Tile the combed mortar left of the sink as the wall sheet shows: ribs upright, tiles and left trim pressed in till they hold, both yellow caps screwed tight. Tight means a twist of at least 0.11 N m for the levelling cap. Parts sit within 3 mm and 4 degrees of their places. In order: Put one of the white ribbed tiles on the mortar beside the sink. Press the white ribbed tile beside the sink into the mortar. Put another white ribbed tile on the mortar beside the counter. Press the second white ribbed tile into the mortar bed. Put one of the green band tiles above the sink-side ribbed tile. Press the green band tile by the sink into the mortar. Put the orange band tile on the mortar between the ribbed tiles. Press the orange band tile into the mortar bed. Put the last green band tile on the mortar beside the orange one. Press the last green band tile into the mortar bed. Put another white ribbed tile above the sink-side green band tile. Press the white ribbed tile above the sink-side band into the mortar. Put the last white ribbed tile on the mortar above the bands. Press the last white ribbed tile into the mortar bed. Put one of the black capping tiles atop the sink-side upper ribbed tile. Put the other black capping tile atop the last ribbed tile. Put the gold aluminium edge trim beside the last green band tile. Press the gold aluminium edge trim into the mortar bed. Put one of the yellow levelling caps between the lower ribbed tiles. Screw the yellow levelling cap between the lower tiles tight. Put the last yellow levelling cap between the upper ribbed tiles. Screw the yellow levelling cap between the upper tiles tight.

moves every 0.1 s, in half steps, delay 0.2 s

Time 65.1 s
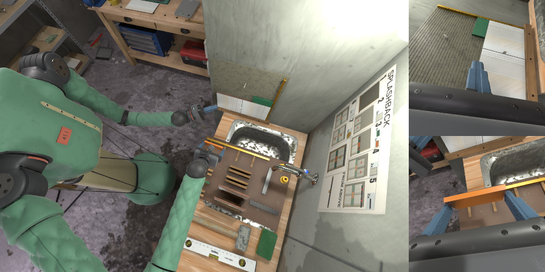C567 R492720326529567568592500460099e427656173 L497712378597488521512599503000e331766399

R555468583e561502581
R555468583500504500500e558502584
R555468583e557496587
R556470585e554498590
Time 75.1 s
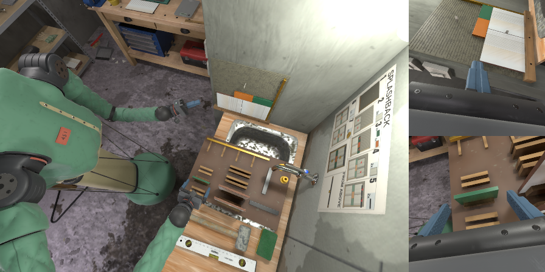C567 R468741280529567569592500462108e390652146 L473712388597488521512599503000e307765408

R503540523
R499520513500500500500
R498504505
hold
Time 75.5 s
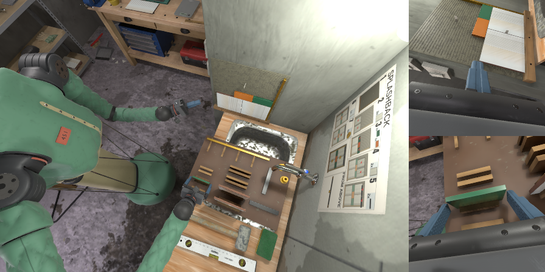C567 R470752285528567569592500462108e396658150 L473712388597488521512599503000e307765408

hold
hold
R499498503500500500482
hold
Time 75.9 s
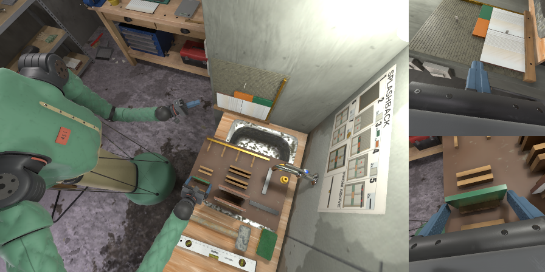C567 R470752285528567569592500462108e397659151 L473712388597488521512599503000e307765408

hold
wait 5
R495496504
hold
R494496502
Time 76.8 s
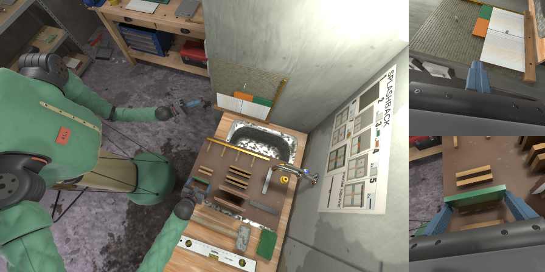C567 R470752285528567569592500462099e397659151 L473712388597488521512599503000e307765408

hold
hold
R499460503
R501424506
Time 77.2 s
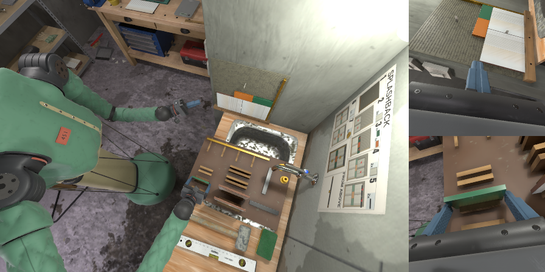C567 R470752285528567569592500462099e396659151 L473712388597488521512599503000e307765408

R507416527e512478502
R516422554e538488518
R526436576e558504534
R530448590e570514546
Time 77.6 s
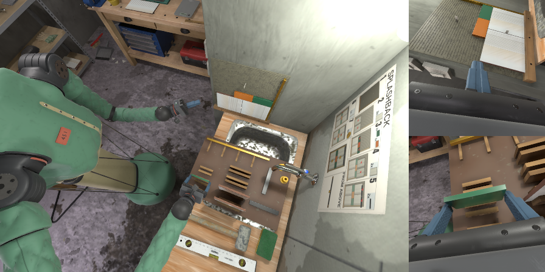C567 R471739287528567569592500462099e396655150 L473712388597487521512599503000e307765408

R530456596e576518555
R529458594499502498500e575518559
R525460594e572520561
R523460599500502500500e575522568
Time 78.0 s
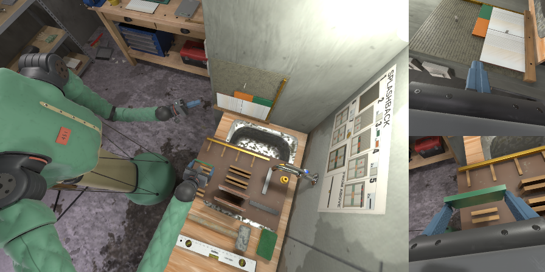C567 R477728306528567569592500462099e410657159 L473712388597488521512599503000e307765408

R523464599500504500500e573522573
R525468598e570522577
R525466598501504497500e568514578
R523468599
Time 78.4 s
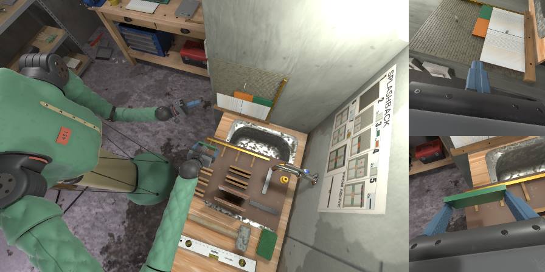C567 R483720326529567568592500460099e425661173 L473712388597488521512599503000e307765408

R525466598500504500500
R524466601e562506589
R525468598
R527470599499504498500
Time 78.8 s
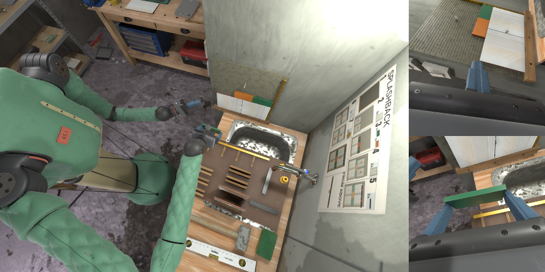C567 R489714348531567567591500458099e439664190 L473712388597488521512599503000e307765408

R528474597e550506596
R531478598502502499500e546500598
R535484598502502499500e542498599
R535488592
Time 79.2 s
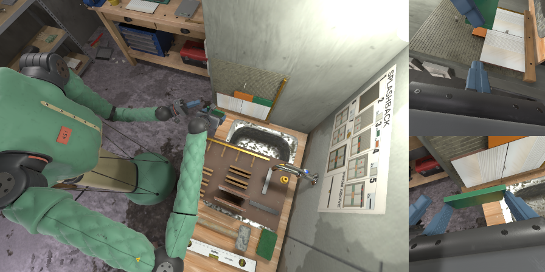C567 R495708369533567566590500456099e451665210 L473712388597488521512599503000e307765408

R531492578
R525496559
R513498531
R503496507
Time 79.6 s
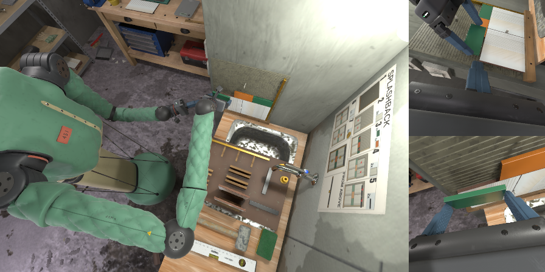C567 R503706389533567566589500455099e458665230 L473712388597488521512599502000e307765408

R498496496
hold
hold
hold
